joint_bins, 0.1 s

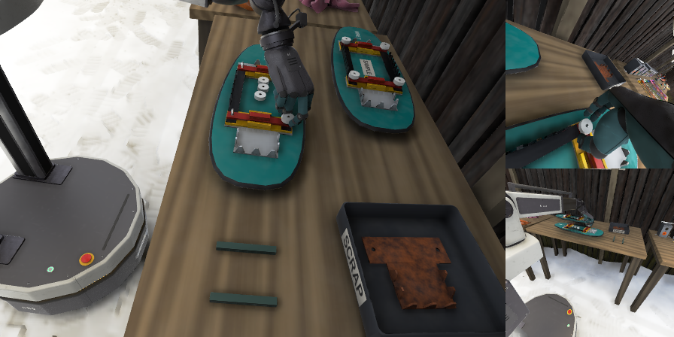R joints 1 84 167 -31 -63 59, 772 -82 923, -2 0 -100, 64 -77 -1, 31, tips 15 24 122, 24 71 123, 6 71 123, -8 29 72, -18 31 64. Torso joints 692. Base. Camera 705 -640 1338, 1 68 -73, 99 10 10

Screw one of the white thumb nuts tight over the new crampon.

135 128 122 159 144 72 86 128 128 128 128 128 128 128 128 128 128 129 129 128 128 128 128 128 128 128
